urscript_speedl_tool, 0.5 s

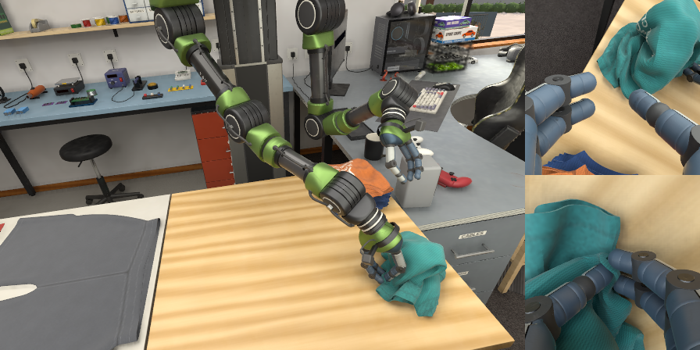R 244 612 473, 17 98 -11, -84 21 50, 0, tips 0 -8 145, 12 6 147, -12 7 147. L 349 465 665, 21 77 -60, -85 -16 -51, 26, tips 0 22 146, 12 -21 147, -12 -21 146. Base. Camera 632, -4 55 84, 100 7 0

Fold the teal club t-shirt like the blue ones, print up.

speedl(in_tool([0.000, -0.001, -0.040, 0.08, -0.01, 0.00]), a=5) # right
rq_move(255) # right
set_thumb([0.000, 0.000, 0.000]) # right
set_index([0.000, 0.000, 0.000]) # right
set_middle([0.000, 0.000, 0.000]) # right
speedl(in_tool([0.000, 0.000, 0.000, 0.00, 0.00, 0.00]), a=5) # left
rq_move(204) # left
set_thumb([0.000, 0.000, 0.000]) # left
set_index([0.000, 0.000, 0.000]) # left
set_middle([0.000, 0.000, 0.000]) # left
set_base([0.000, 0.000, 0.000])
